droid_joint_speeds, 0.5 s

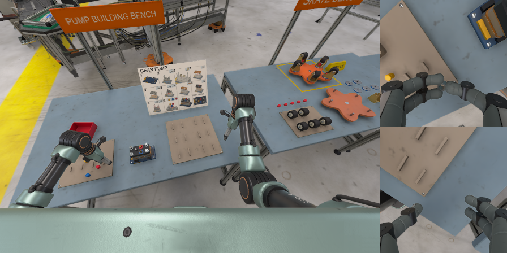R joints 21 -4 87 -3 -108 36, 523 -212 122, 0 0 -100, 81 -59 0, 69, tips 0 -44 146, 12 43 147, -12 43 146. L joints -10 42 103 38 -88 76, 378 438 75, 2 5 -100, -39 -92 -5, 2, tips 0 11 129, 12 -7 130, -12 -8 131. Torso joints 886. Base. Head 0 56. Camera 124 2 777, 55 0 -83, 0 -100 0

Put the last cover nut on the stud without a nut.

[0.00, 0.00, 0.01, -0.01, 0.00, 0.00, 0.45, 0.000, 0.000, 0.000, 0.000, 0.000, 0.000, 0.000, 0.000, 0.000, 0.30, -0.86, 0.15, -0.85, -0.51, 0.09, 1.00, 0.000, 0.000, 0.000, 0.000, 0.000, 0.000, 0.000, 0.000, 0.000, 0.000, 0.000, 0.000, 0.000, 0.00, 0.00]
